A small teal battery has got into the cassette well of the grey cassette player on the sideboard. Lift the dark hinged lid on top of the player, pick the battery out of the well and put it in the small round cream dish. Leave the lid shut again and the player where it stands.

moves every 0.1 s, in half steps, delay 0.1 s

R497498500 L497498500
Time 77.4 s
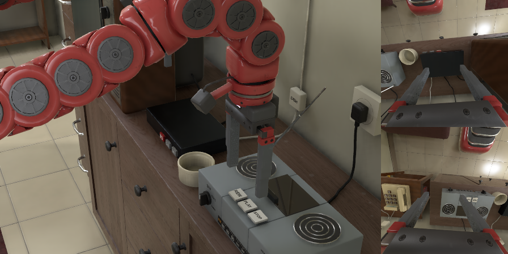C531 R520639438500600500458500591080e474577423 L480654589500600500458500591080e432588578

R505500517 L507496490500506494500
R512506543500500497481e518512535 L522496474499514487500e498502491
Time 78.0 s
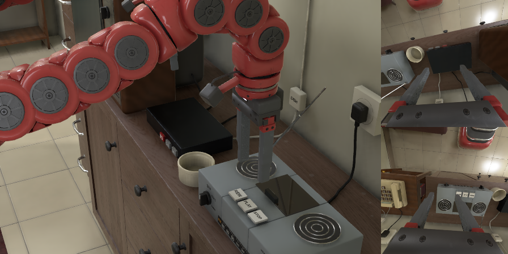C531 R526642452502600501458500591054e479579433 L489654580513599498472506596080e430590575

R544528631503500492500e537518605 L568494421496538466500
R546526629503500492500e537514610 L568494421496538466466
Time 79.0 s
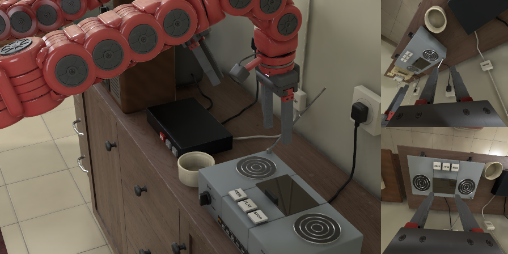C531 R541651492509600504458500591054e489582469 L518651548551582475530510595031e435609561

R496496498 L566490418497536465500
L563490418497536465500
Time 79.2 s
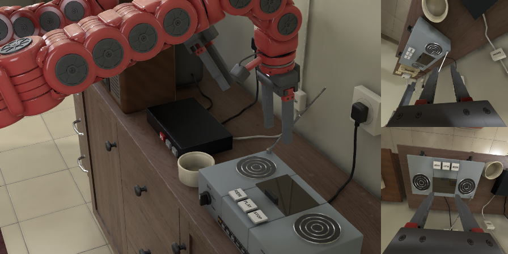C531 R541651492509600504458500591054e489582469 L523651541556577469541507591031e437610559

L558488427497532467500
L546490438497528473500
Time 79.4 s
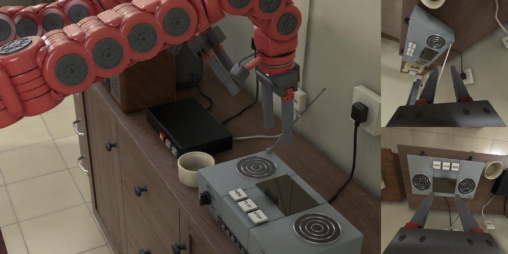C531 R541651492509599504458500591054e488582469 L529650534559571463550504587031e439612558

L530492459498518480500
L516492479498510489500
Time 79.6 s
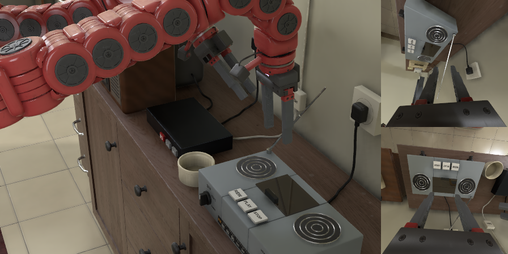C531 R541651492509599504458500591054e488582469 L532650530561568458556501583031e441612558

hold
hold
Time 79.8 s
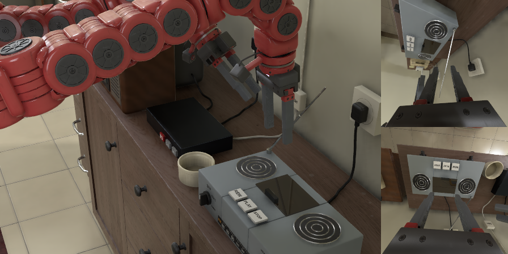C531 R541651492509599504458500591054e489582469 L533649529561566457557500582031e441613558

L496498498
R496498501
hold
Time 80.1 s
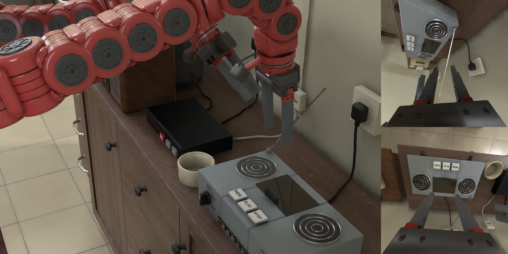C531 R541651492509599504458500591054e489582469 L533649529561566457557500582031e441613558

hold
hold
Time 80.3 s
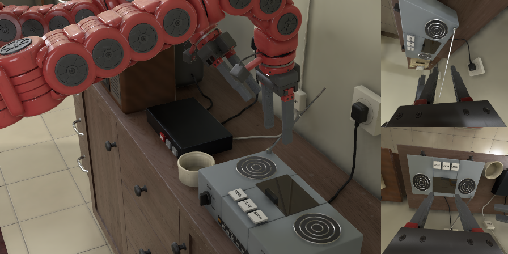C531 R541651492509599504458500591054e489582469 L533649529562566457557500582031e441613558

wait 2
R493496498
R490494498 L493496498
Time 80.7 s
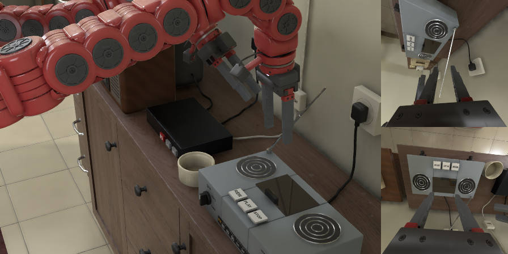C531 R541651492509599504458500591054e489582469 L533649529562566457557500582031e441613558

hold
hold
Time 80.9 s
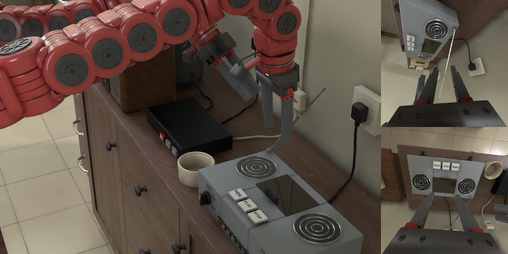C531 R540651492509599504458500591054e488581468 L533649529562566457557500582031e441613558

hold
hold
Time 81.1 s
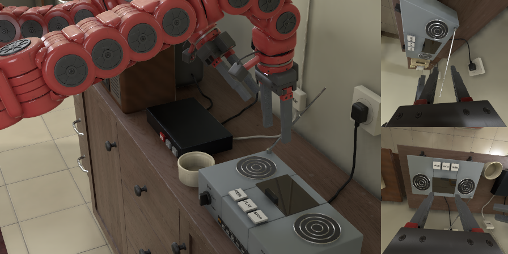C531 R540651492509599504458500591054e488581468 L532649529562566457557500582031e441613557

R494500500 L497498500
R494506500e500508503 L497506500e503506503
R493520498e500522503 L497520500e503520503
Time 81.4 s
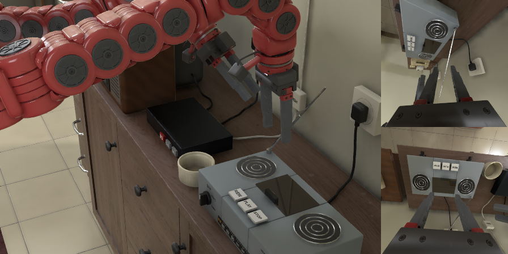C531 R540651492509599504458500591054e488582468 L533649529561566457557500582031e441613558

R496538498e500540503 L497540500e503538503
R496554498e503558503 L497556500e503554500
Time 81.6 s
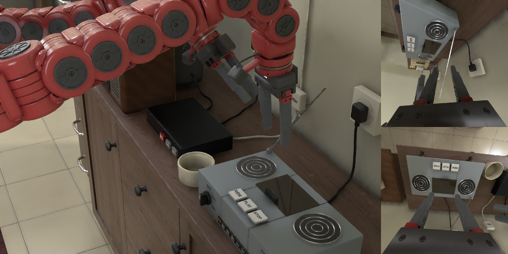C531 R540654492509599504458500591054e488584468 L532652529562566457557500582031e441616558

R497562500e503562503 L497562500e503558500
R497560500e503560503 L496560498e503556500
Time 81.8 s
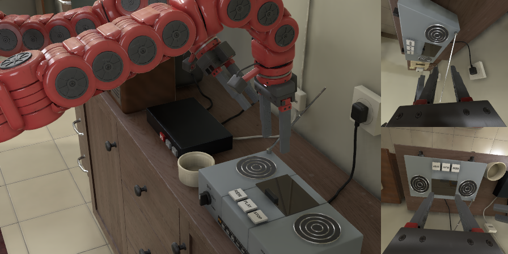C531 R540659492509599504458500591054e488589468 L533657529562566457557500582031e441621558

R496548498e501550504 L496548498e501548501
R496546501e501552504 L496548498e503548503
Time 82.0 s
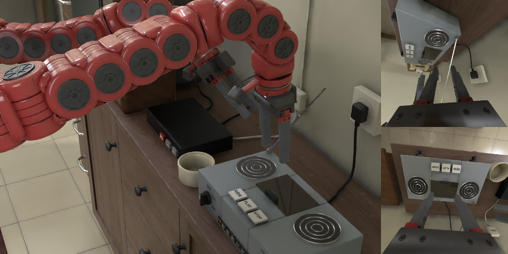C531 R540664492509600504458500591054e488594468 L533662529561566457557500582031e441625557

R496546501e501552504 L497546500e504548502
R496546501e501552504 L497546500e504548502
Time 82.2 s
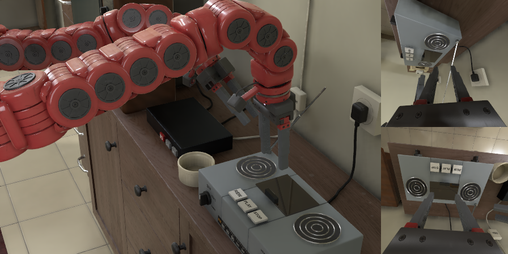C531 R540668492509599504458500591054e488598468 L532666529562566457557500582031e441629557

R497546500e501552504 L497546500e504548502
R496544498e501550504 L497546500e503548503
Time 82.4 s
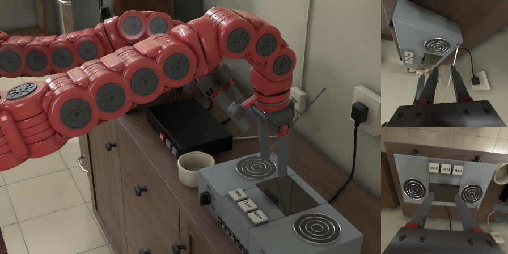C531 R540672492509599504458500591054e488602468 L533670529562566457557500582031e441633557

R496546498e501554504 L497548500e503550503
R496542498e501552504 L497544500e503548503
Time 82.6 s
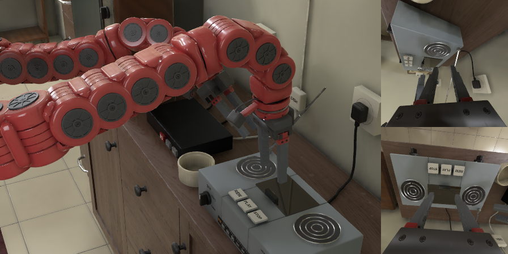C531 R540676492509599504458500591054e488606468 L533674529562566457557500582031e441637558

R497532500e501542504 L497532500e503536503
hold
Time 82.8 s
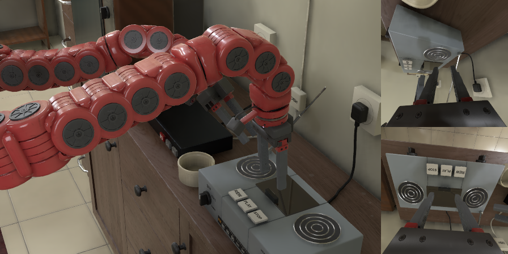C531 R540679492509599504458500591054e488610468 L533678529562566457557500582031e441641558

hold
hold
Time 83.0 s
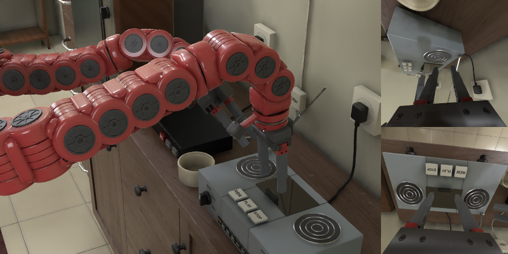C531 R540680492509599505458500591054e488611468 L533678529562566457557500582031e441642558

hold
hold
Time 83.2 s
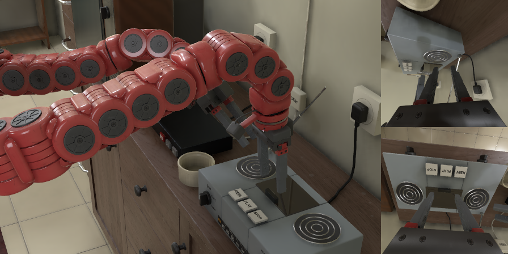C531 R540680492509599504458500591054e488611468 L533678529562566457557500582031e441642558

R496520498e503532500
R497538497e506548503
R497550497
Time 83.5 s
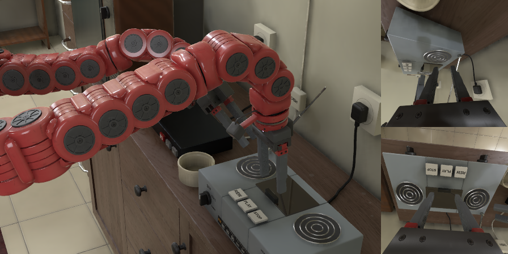C531 R540681492509599504458500591054e488614468 L533679529562566457557500582031e441642558

R497550500
R497532500
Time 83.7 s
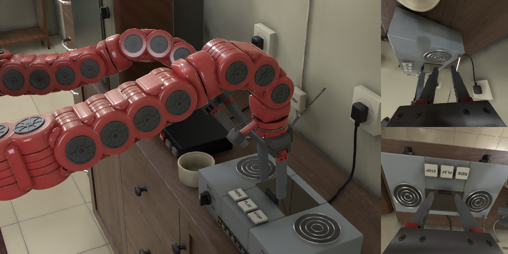C531 R540686491509600504458500591054e489618468 L533679529561566457557500582031e441642558

hold
R496502498500500497500
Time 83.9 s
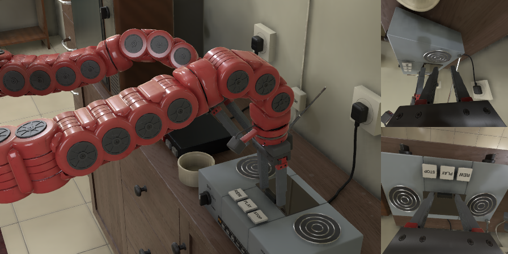C531 R540689492509600504458500591054e489620468 L533679529561566457557500582031e441642558

hold
hold
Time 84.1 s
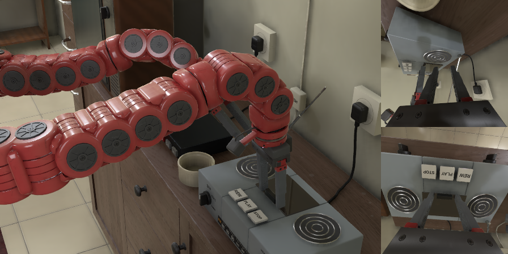C531 R540689492509599504458500591054e488620467 L533679529562566457557500582031e441642558

R497498500500500500494
hold
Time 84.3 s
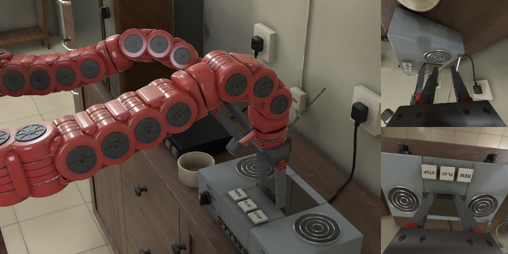C531 R540689492510599504458500591054e488620467 L533679529561566457557500582031e441642558

hold
hold
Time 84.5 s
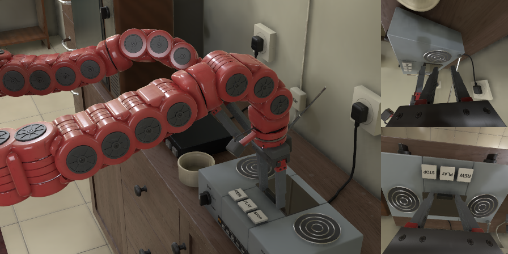C531 R540689492510599504458500591048e488620467 L533679529561566457557500582031e441642558

R496496498500500500494
hold
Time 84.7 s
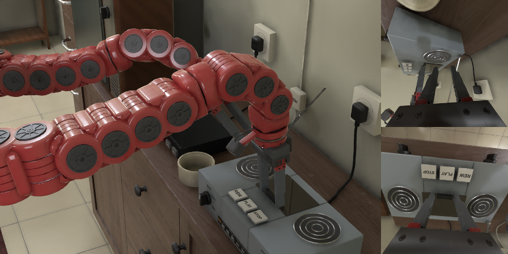C531 R540689492510599504458500591042e488620467 L533679529562566457557500582031e441642558

R497498500500500500494
R497498500
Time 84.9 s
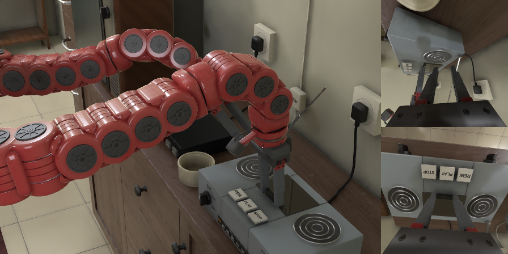C531 R540689492509599504458500591039e488620467 L533679529561566457557500582031e441642558

R497498500500500500494
hold
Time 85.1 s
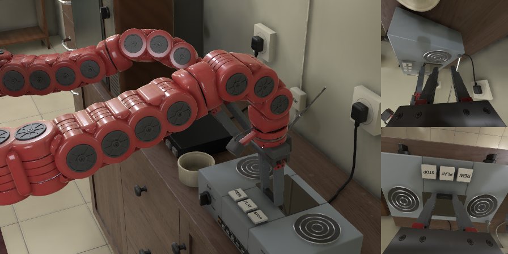C531 R540689492509599504458500591039e488620467 L533679529562566457557500582031e441642558

hold
R504480502503500492500
R508464503506500486500
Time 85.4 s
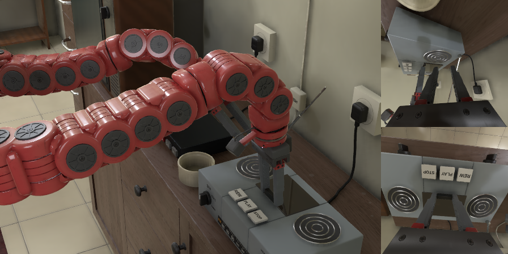C531 R540689492509599504458500591039e488620467 L533679529561566457557500582031e441642558

R510460505
hold
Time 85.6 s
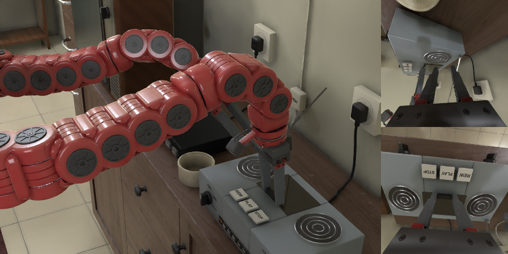C531 R541686492514599507458500591040e487620465 L533679529561566457557500582031e441642558

R499488501 L494496500
hold
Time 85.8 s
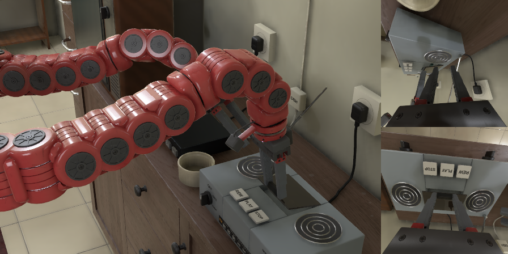C531 R542685492514599507458500591040e487620465 L533679529561566457557500582031e441642558

hold
R505478506505500490508
R514462509508500485500
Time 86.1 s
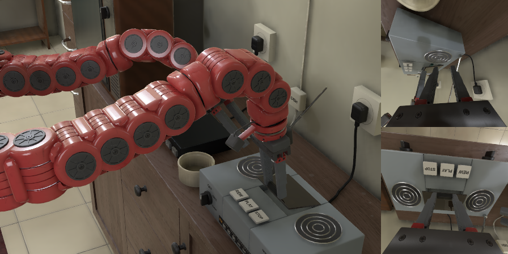C531 R542685492514599507458500591040e487620465 L533679529561566457557500582031e441642558

R526448514509500478500
R535448517511500476500 L497498500
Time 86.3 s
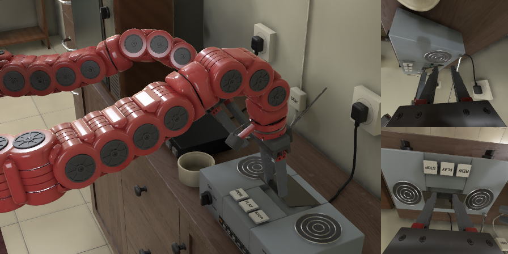C531 R543682493519598509458500591040e486621464 L532678529561566457557500582031e441642558

R542452522511500476500
R549460523511500476500
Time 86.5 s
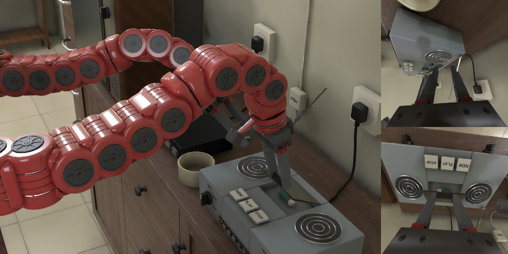C531 R546678494525596511458500591040e486620464 L532678529562566457557500582031e441642558

R550468525509500478500
R551476526509500478500
